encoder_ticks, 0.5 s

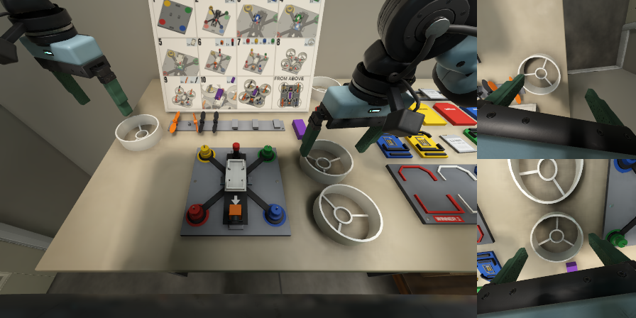R joints 136 46 -83 115 -77 99 -115, 461 -192 59, 0 1 -100, -10 100 1, 110. L joints 149 48 -98 92 106 -99 24, 550 291 101, 0 0 -100, 34 94 0, 110. Torso joints 274. Base. Head 0 52. Camera 229 0 317, 62 0 -79, 0 -100 0
3592,2569,1101,3360,1172,3175,745,110,3738,2597,935,3093,3253,922,2323,110,274,0,0,2048,2049,2639

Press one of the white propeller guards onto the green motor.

3576,2571,1095,3369,1155,3163,748,110,3738,2596,935,3092,3253,922,2323,110,273,0,0,2048,2049,2639
